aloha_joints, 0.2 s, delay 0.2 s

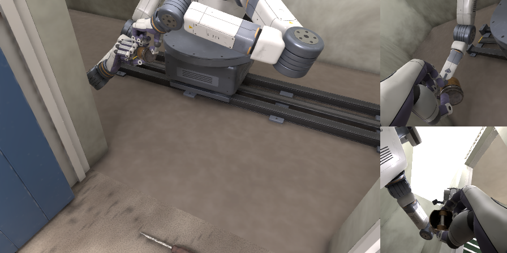R joints 39 -2 -49 57 156 -97 -90, 395 118 331, -72 70 3, 1 -3 100, 21, tips 6 21 123, 17 67 125, 6 45 63, -10 43 56, -22 41 51. L joints 52 70 -48 130 110 -56 -39, 394 144 353, 12 -26 -96, -5 96 -27, 5, tips 17 -32 106, 18 -62 108, 6 -43 74, -10 -41 66, -22 -40 59. Torso joints 14. Base. Camera 744 891 746, -42 -61 -67, -82 57 1
[0.915, 1.219, -0.832, 2.261, 1.922, -0.971, -0.689, 0.05, 0.017, -0.032, 0.106, 0.018, -0.062, 0.108, 0.006, -0.043, 0.074, -0.010, -0.041, 0.066, -0.022, -0.040, 0.059, 0.683, -0.027, -0.850, 0.989, 2.728, -1.700, -1.571, 0.22, 0.006, 0.021, 0.123, 0.017, 0.067, 0.125, 0.006, 0.045, 0.063, -0.010, 0.043, 0.056, -0.022, 0.041, 0.051, 0.014, 0.000, 0.000, 0.000]

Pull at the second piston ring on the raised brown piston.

[0.894, 1.226, -0.836, 2.255, 1.922, -0.960, -0.714, 0.05, 0.017, -0.033, 0.106, 0.018, -0.062, 0.108, 0.006, -0.043, 0.074, -0.010, -0.040, 0.066, -0.021, -0.039, 0.060, 0.683, -0.027, -0.850, 0.990, 2.728, -1.700, -1.571, 0.06, 0.019, 0.064, 0.105, 0.022, 0.028, 0.106, 0.006, 0.044, 0.063, -0.010, 0.044, 0.055, -0.021, 0.041, 0.051, 0.014, 0.000, 0.000, 0.000]
